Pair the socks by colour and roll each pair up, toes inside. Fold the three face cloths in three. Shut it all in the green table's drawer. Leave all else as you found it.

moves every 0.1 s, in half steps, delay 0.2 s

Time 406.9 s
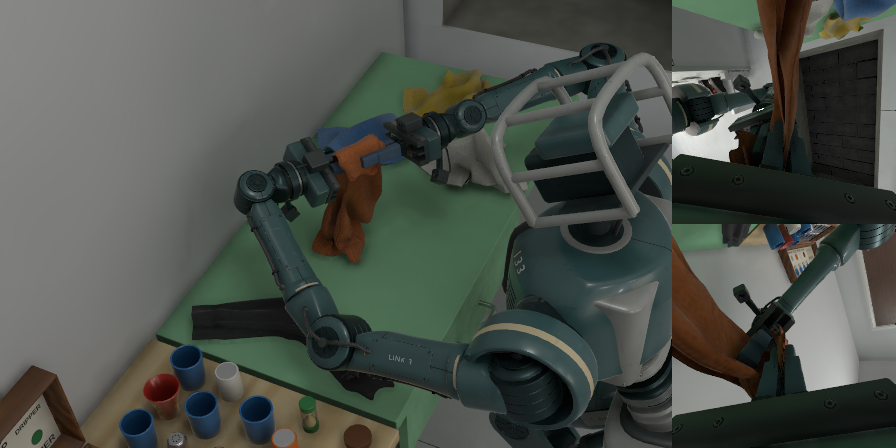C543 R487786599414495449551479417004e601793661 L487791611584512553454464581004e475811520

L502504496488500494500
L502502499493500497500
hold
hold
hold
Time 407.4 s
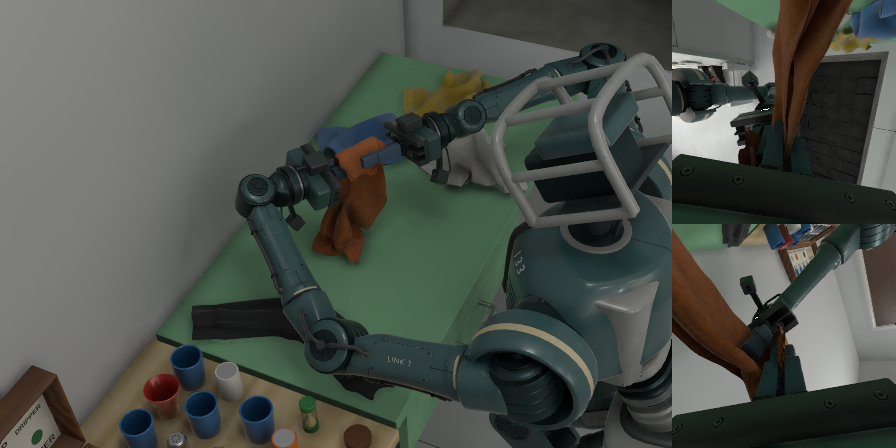C543 R487786599414495449551479417004e601793661 L488793609585512551452479585004e474811518

hold
hold
hold
L500500500499500498536
hold
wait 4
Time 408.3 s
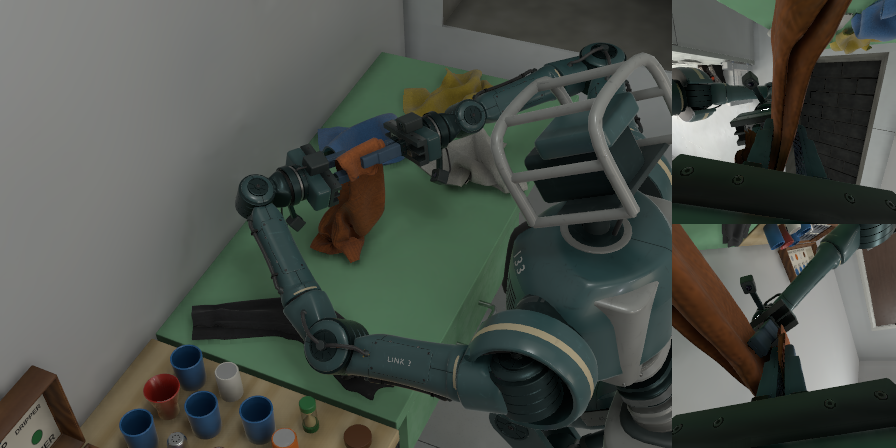C543 R487786599414495449551478417004e601793661 L488793609585512551451480585029e474811518

hold
hold
hold
hold
L502500499
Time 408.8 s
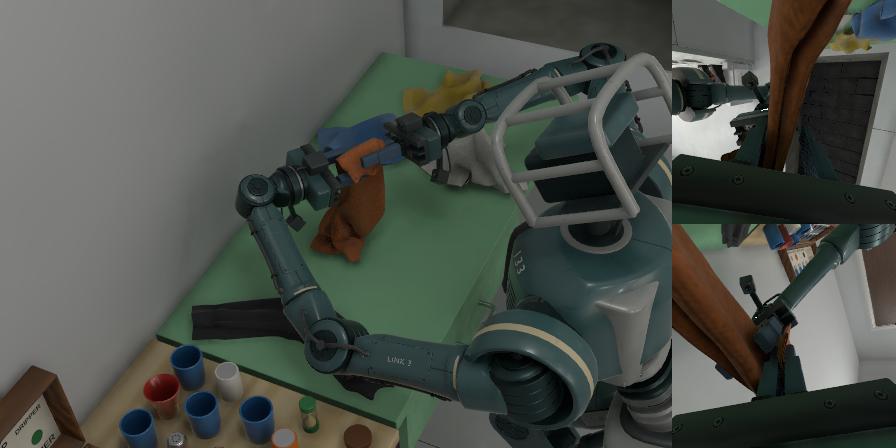C543 R487786599414495449551478417004e601793661 L488793609585512551451480585040e474811518

hold
hold
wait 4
L500502497
L500504497496498498500
L500506497495498496500
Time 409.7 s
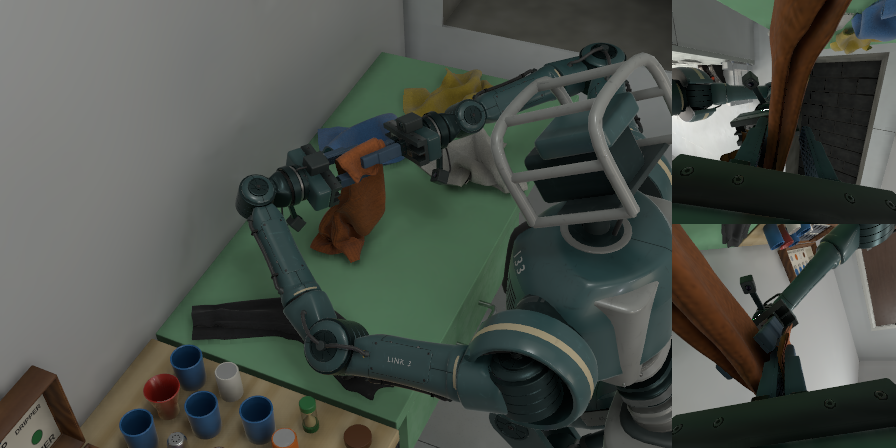C543 R487786599414495449551478417004e601793661 L488793609585512551452480585040e474811518

L501508494495500496500
L499510491492500496500
L496510491491500494500
L496508491491500494500
L496504491492500496500
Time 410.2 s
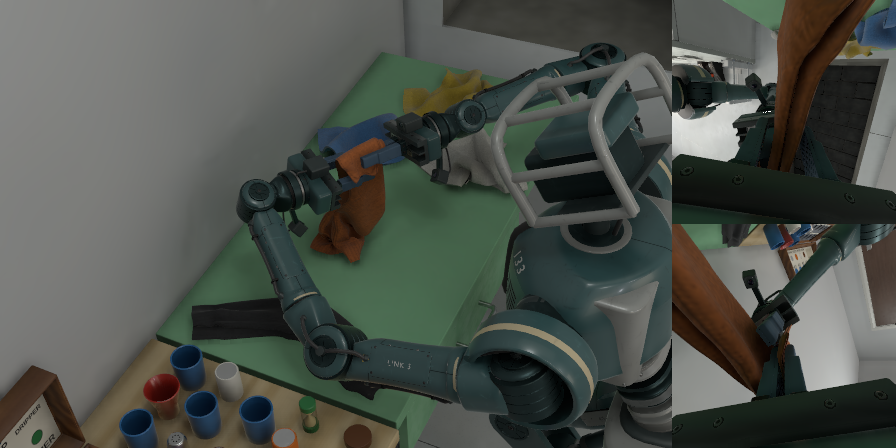C543 R487786599414495449551478417004e601793661 L488795608585512551450485585040e474813516

L493502490493500497500
L490500490
L487500489496500498500
L485498489496500498500
L481498487496500498500
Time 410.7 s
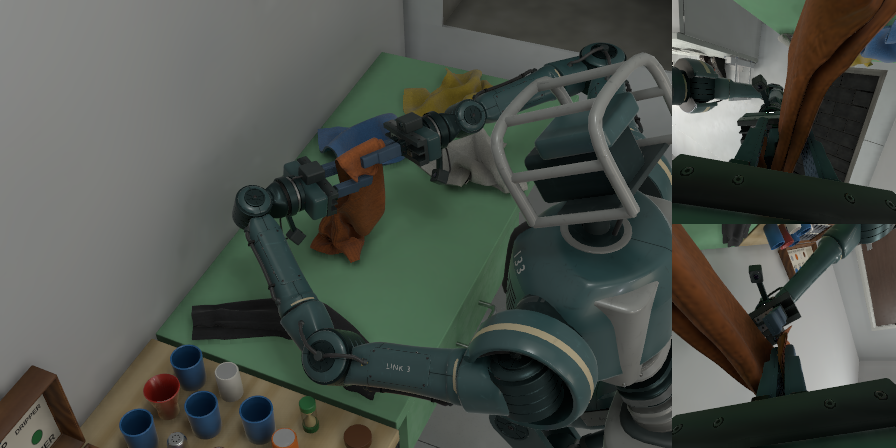C543 R487786599414495449551478417004e601793661 L486796605585512551450493586040e473813514

L480498485498500497500
L478498486498498497500
L475498486496500498500
L474496487496500498500
L476496487
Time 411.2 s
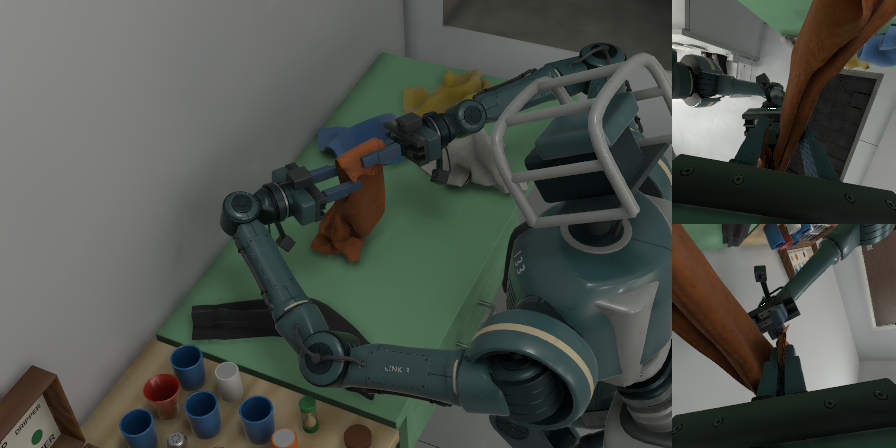C543 R487786599414495449551478417004e601793661 L481796602585512551449497586040e472812513

L480498489497500500500
L487498492
L492498496
hold
hold
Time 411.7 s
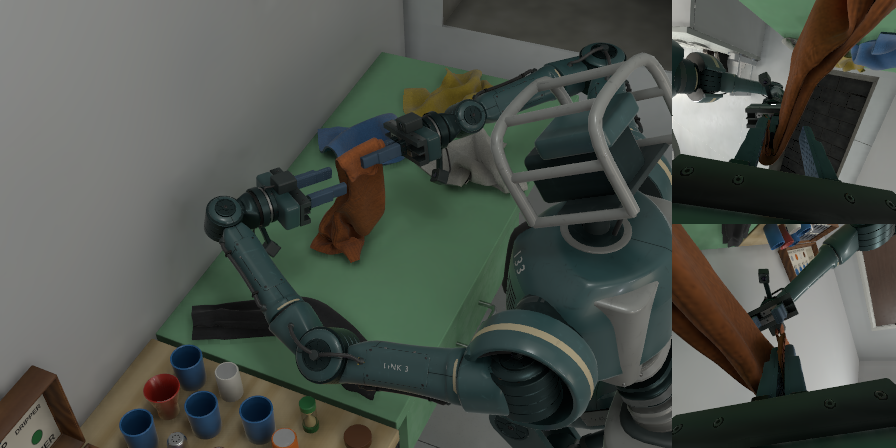C543 R487786599414495449551478417004e601793661 L475795598586512550449500586040e471809513

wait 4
L500500500500500500530
hold
R500500500503500500500 L499500498502500503500
L498500497503500505500
R500500500506500501500 L497498495505502507500
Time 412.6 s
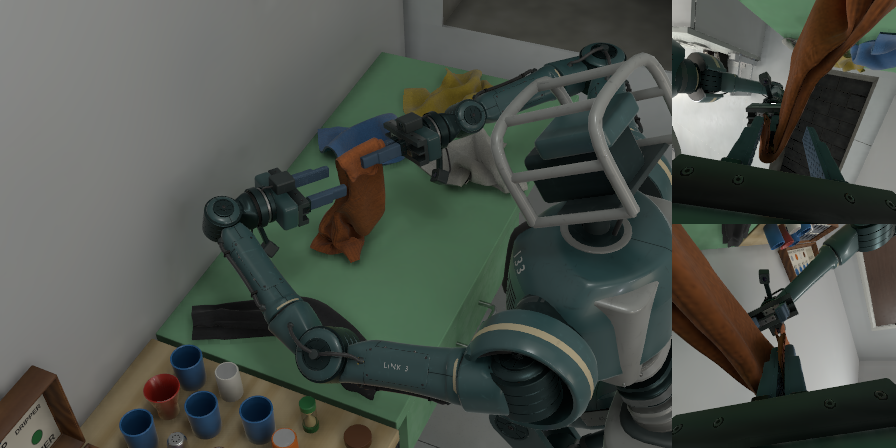C543 R487786599414495449551479417004e601793661 L475795598586512550449500586054e471809513

R500502500507500503500 L495498493506502508500
R500500500507500503500 L495498493509502509500
R500502500508500501500 L494500492510502510500
R500500500510500500500 L493498490509504513500
R500500500511500502500 L492498489510504515500
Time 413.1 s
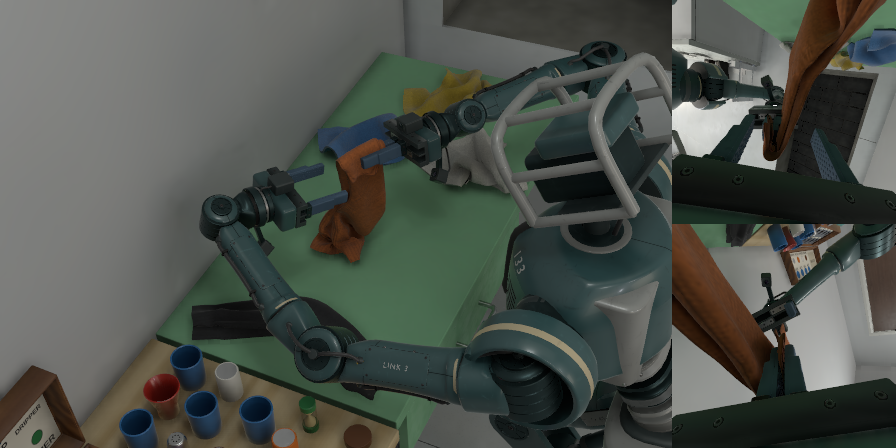C543 R487786599414496449551483416004e601792661 L474794597585515550451492587070e470808512

R500502500512500504500 L492498489513504518500
R500504500512500504500 L492498486516504518500
R500500497514500502500 L492496486516504518500
R500502497517500503500 L490498485515504521500
R502502499517500503500 L491496484516506523500
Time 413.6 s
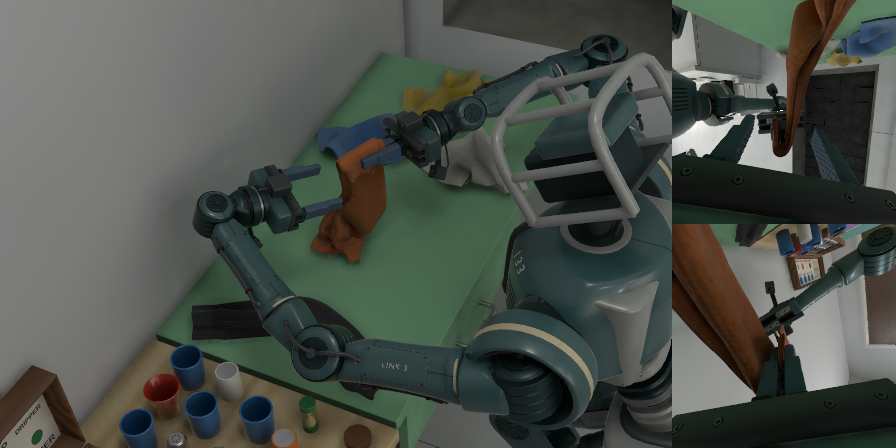C543 R487787599414500448551494414004e601788661 L472794594584522549456474586070e469806511

R500502500517498503500 L491498484519506523500e492490486
R500502500518498504500 L490498483520506525500e492490481
R500502500518500504500 L487498482520506525500
R502502499518500504500 L488498484517506524500
R500502500520500503500 L490498483517506524500
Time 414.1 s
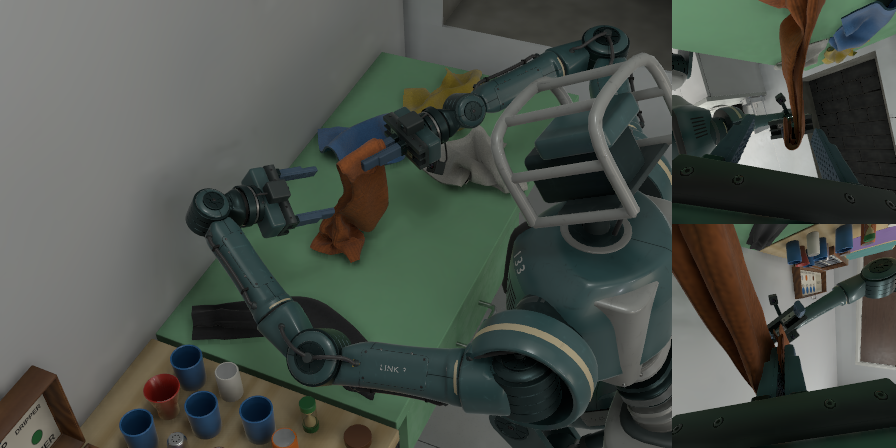C543 R487788598415506448552509415004e601783660 L469793589581532550469452582070e468804507

R500502500522500507500 L491498484519508523500
R500502500525498511500 L490500483517510524500
R500502500526496513500 L492498481516512526500
R500502503529496514500 L492498481515514524500
R500502500530496515500 L493498480516514523500
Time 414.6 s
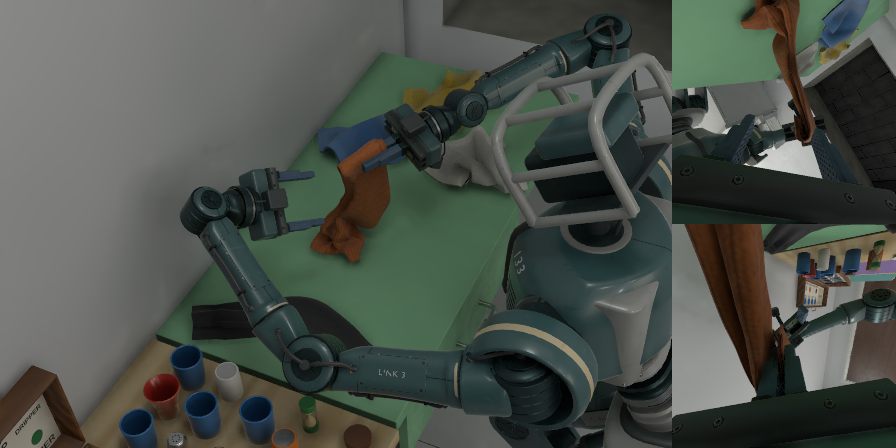C543 R487788598414511449551529419004e601776659 L466793585576541551488433573070e466802503

R500502500532496517500 L493500480516514523500
R500502500532494517500 L493500480515514524500
R500502500530494515500 L494498482516512526500
R500502500529496516500 L496498481516512526500
R500500497529496516500 L496500481515514524500
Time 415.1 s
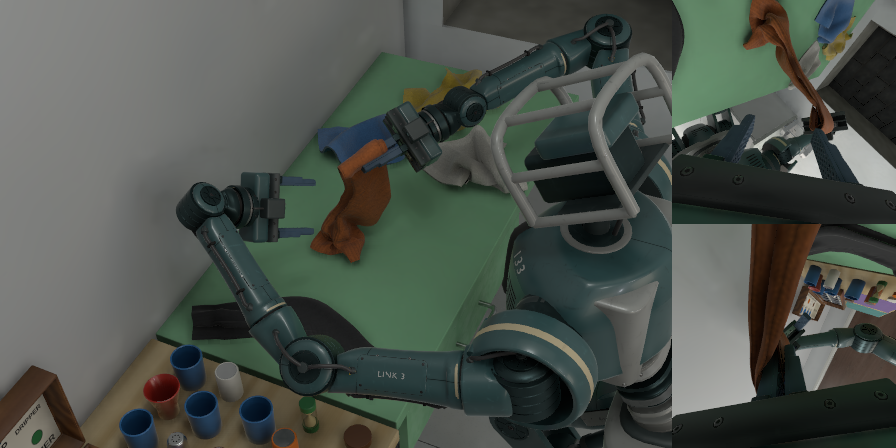C543 R487789598415513449548558434004e601777659 L464792579572551548514423562070e466800501

R500502500530496515500 L496500483515514524500
R501502502530496515500 L496500483515514524500
R500500500530496515500 L496500483516514523500e497496478
R500500500528496515500 L497500485515512521500
R500502500517496507500 L499500491509508513500
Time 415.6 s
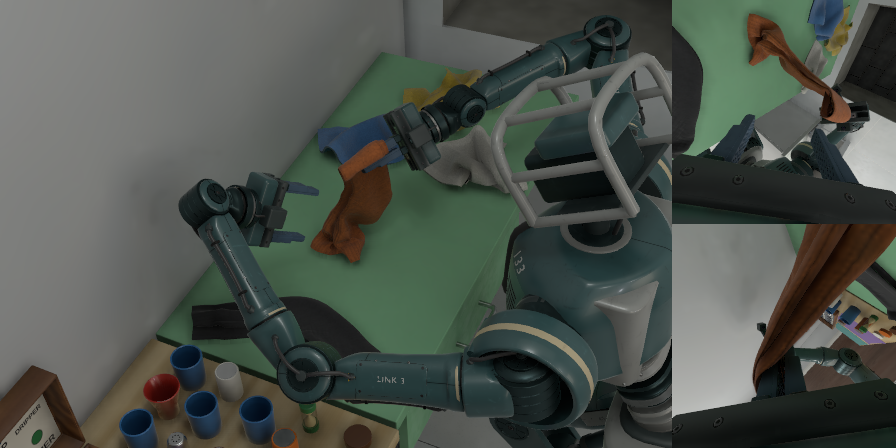C543 R487789598415515450540580456004e601777659 L463792574564560547540421547070e465800497

hold
hold
hold
hold
hold
R500498500501500502500
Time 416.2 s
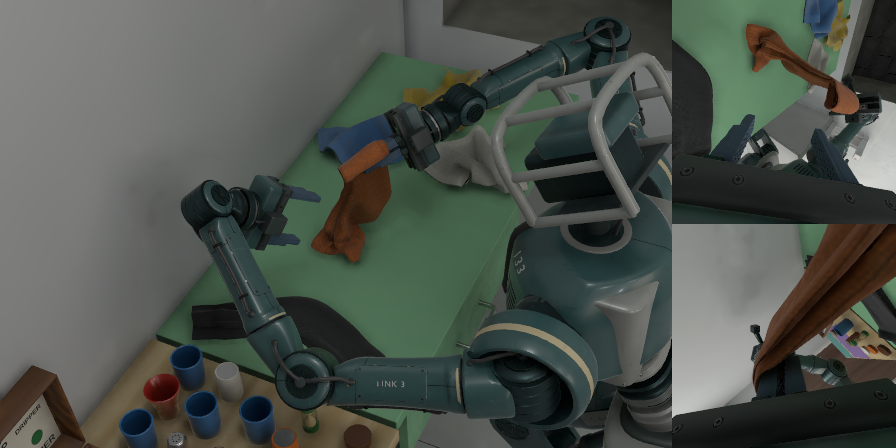C543 R487789598415516450536588468004e601778660 L462792572561563548550422538070e464800494

hold
R500500500
R500500500501500502500 L499500498500502503500
R500500500513498508500 L498502494505508511500e497490492
R500500500526496516500 L497502490508516519500e497480485
R500500500531494520500 L497500485511520522500e496480488
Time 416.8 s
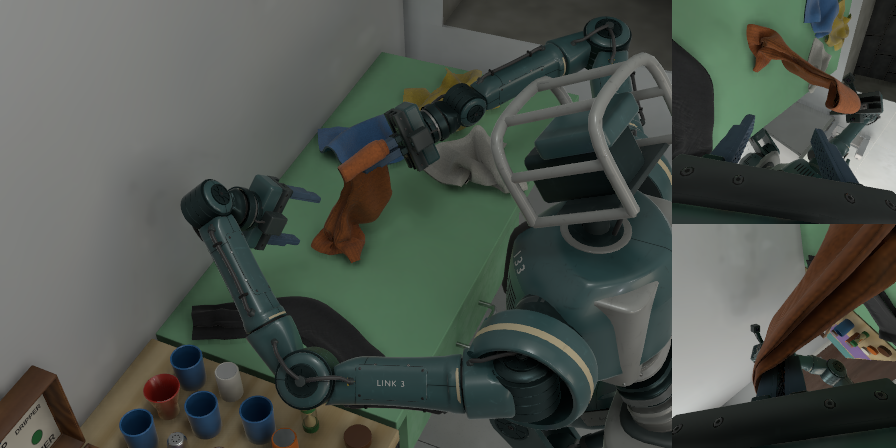C543 R487789598415516450534589470004e601778660 L462792572561564547552423537070e464799494

R500500500533494518500 L498500484511520522500e497482485
R500502500533494518500 L497502485509520523500e499484481
R499500498533494518500 L497502485509520523500e498484487
R500500500531494520500 L498502487511520522500
R500500500531494520500 L497502490511520522500e498492487
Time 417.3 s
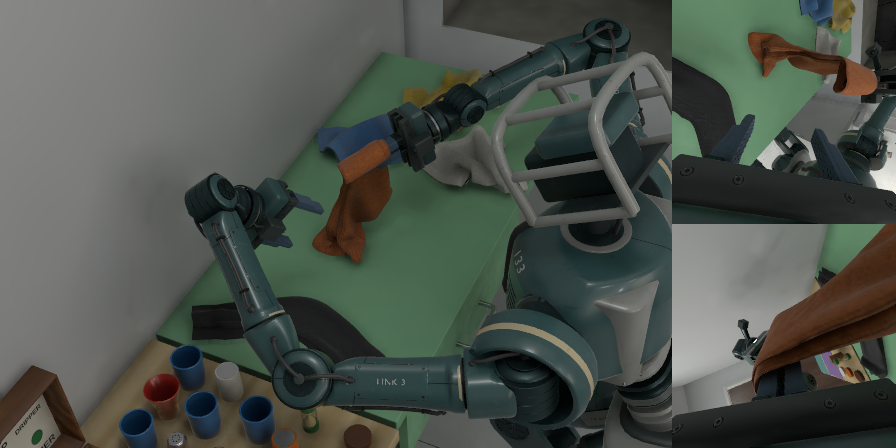C543 R487789598415516450518598500004e601779660 L462793568555572543572434519070e463794490

R500500500533494518500e500500500 L496502488511520522500e499484481
R500500500533494518500 L498502487509520523500e498484484
R500500500531494520500e498510501 L497500490509520523500
R500500500531494520500 L499502491511520522500
R500500500533494518500 L499502491511520522500
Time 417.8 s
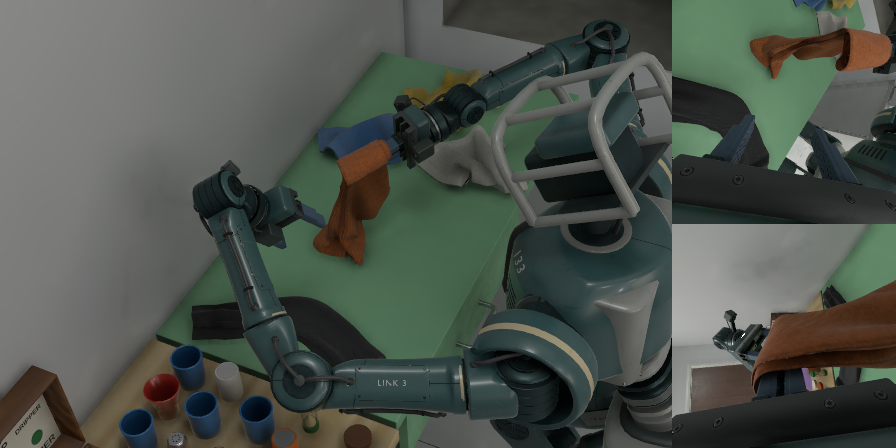C543 R487789598415515450499595530004e601780660 L461793565546579541587450497070e463791486

R500498500533494518500 L499502491508520521500
R501500502533494518500 L499502491505522521500e500482490
R501500502531494520500 L497502492504524519500e501474487
R500498500531494520500 L497500490504526519500
R500500500533494518500 L499502491504526519500e501482494
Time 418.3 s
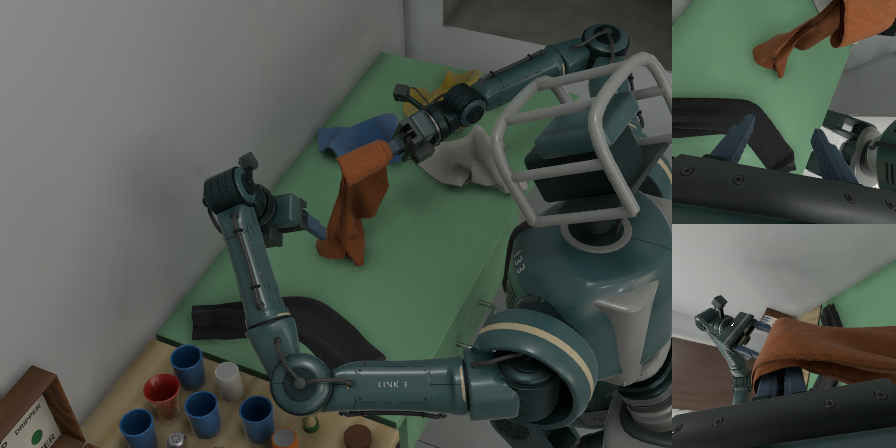C543 R487789598415516450481580557004e601782660 L460794563538584538592470476070e463790484

R500502500533494518500 L499502491502524520500e504482488
R500500500531494520500 L499500491504522519500e501484492
R500498500530494518500 L498500494504522519500
R500500500529496516500 L498502494503522518500
R500502500526496516500 L499502496502520516500
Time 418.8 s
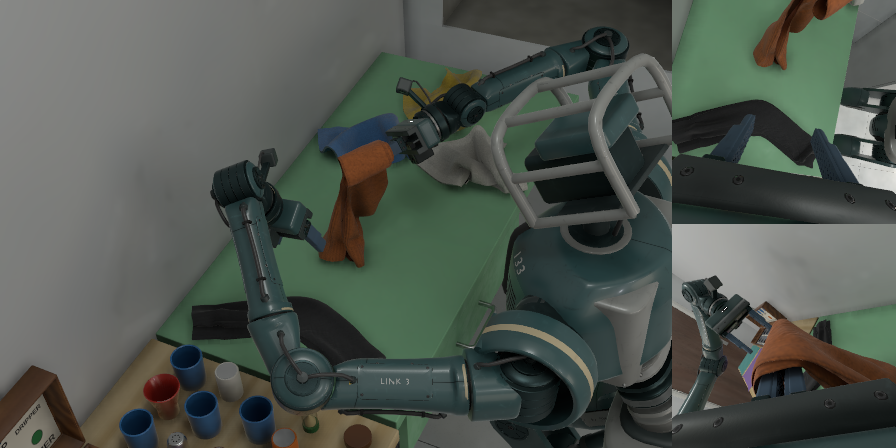C543 R487789598415515450465555576004e600784660 L460794560530589534588488454070e463785481

R500500500525496514500 L498500497503518515500e501488494
R500500500521496512500 L498502497502516513500e504478485
R500500500520496511500 L499502496504516512500
R498500501517496510500 L500500497503514510500
R500498500515496511500 L499500498501512509500
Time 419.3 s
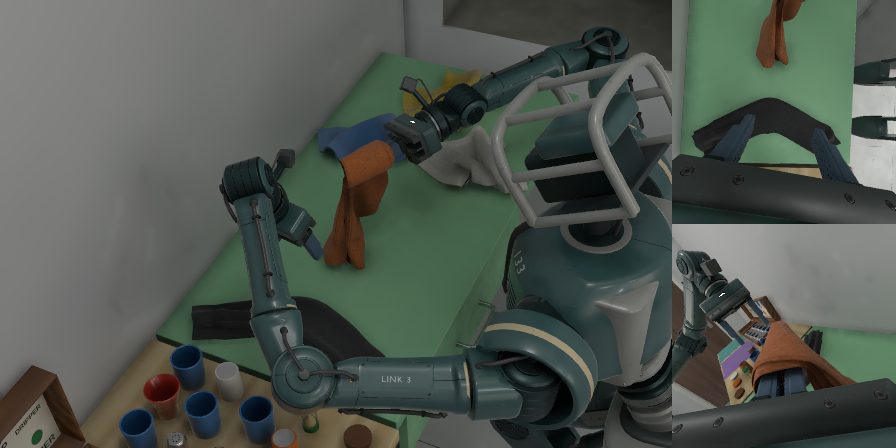C543 R487789598415516450456531584004e600784661 L459795559522592531579502439070e464782480

R500500500514498510500 L499500498501510509500
R500500500512498506500 L499500498500508507500
R500500497508498504500 L499500498501506504500
R500500500505498504500 L500500500501506504500
R500500500505500504500
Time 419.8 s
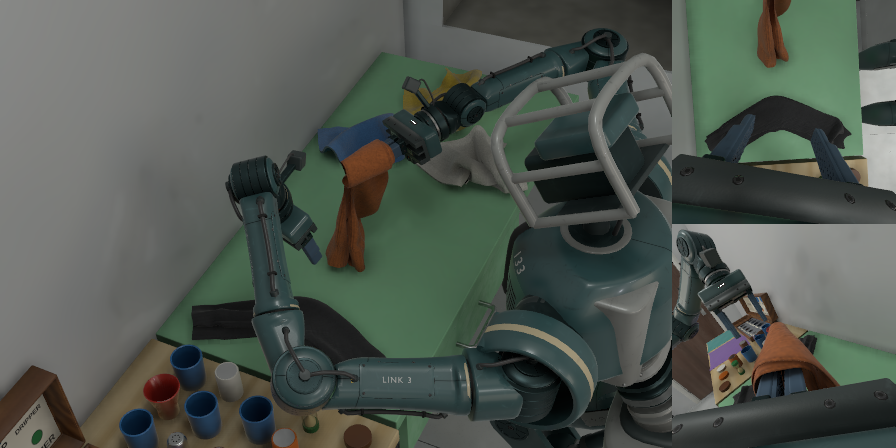C543 R487789598415516450452516586004e600785661 L459795558518594530572509431070e464781479

R500500500504500502500 L500500500501502502500
hold
hold
hold
hold
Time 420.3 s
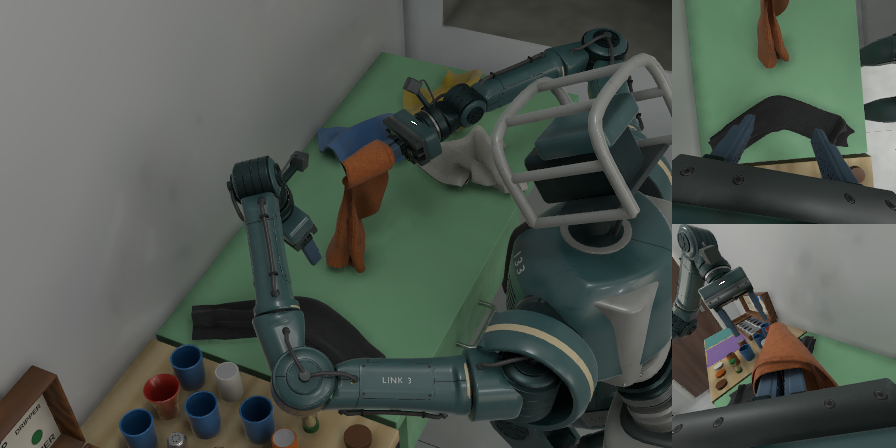C543 R487789598415516450451512586004e600785661 L459795558517594531570511429070e464781479

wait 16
R500500500503500500500
R500500500506500501500
R500502500508498501500
R500502500513496501500
R500502500518496502500
R500504497523496501500
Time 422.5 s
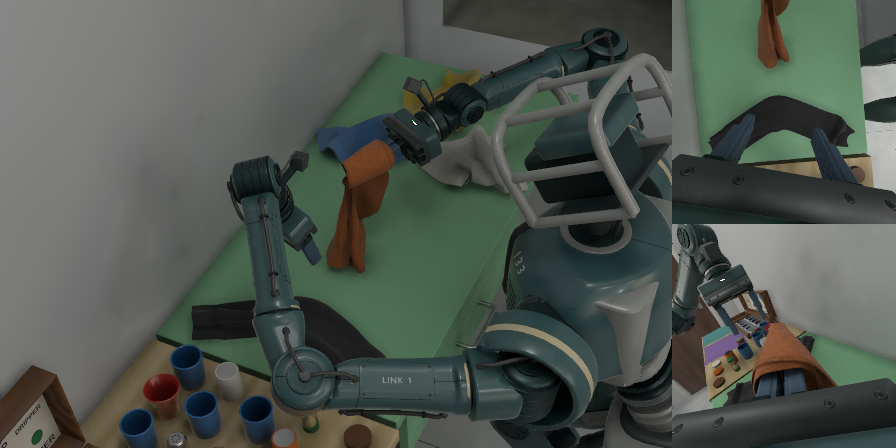C543 R487789598415517450451509586004e600784661 L459795558517594531570511429070e464781479

R500504497528494502500
R500504500531492502500
R500504500532492504500
R500502500535492507500e492488499
R500502500534490513500
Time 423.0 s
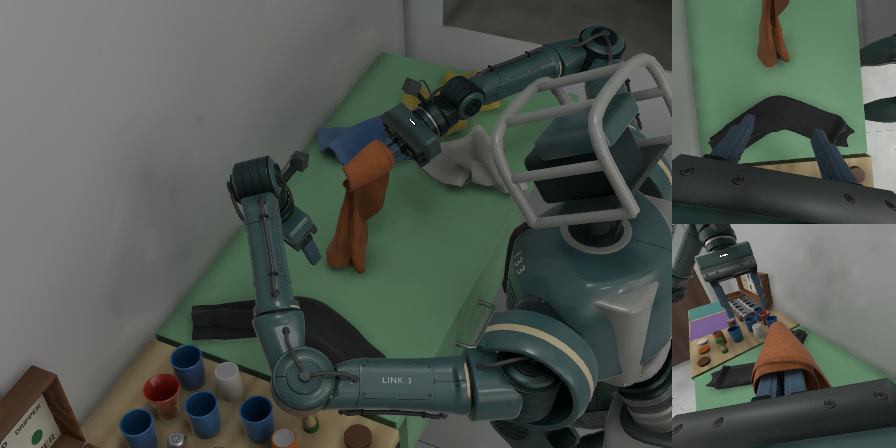C543 R487791598418527450446488583004e598783661 L459795558517594531570511429070e464781479

R500502500532488517500
R500500500530488518500
R500500500530488518500
R500500500532486517500
R500500500533486518500
